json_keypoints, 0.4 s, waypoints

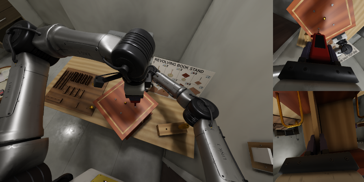R 481 99 189, -72 39 -58, -48 -88 0, 12. L 368 70 451, 0 0 -100, 96 28 0, 42. Base. Head 17 63. Camera 220 19 766, 43 13 -89, 30 -95 0
{"right": {"points": [567.5, 52.6, 257.7, 488.9, 113.3, 188.6, 473.6, 85.2, 188.7]}, "left": {"points": [368.2, 70.2, 571.3, 397.8, 79.0, 451.3, 338.4, 61.5, 451.3]}, "base": [0.0, 0.0, 0.000], "head": [0.302, 1.101]}

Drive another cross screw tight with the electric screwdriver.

{"right": {"points": [567.7, 53.2, 257.5, 488.1, 112.7, 188.6, 474.3, 87.0, 188.5]}, "left": {"points": [368.8, 70.5, 575.3, 391.9, 82.9, 455.3, 345.7, 58.2, 455.3]}}
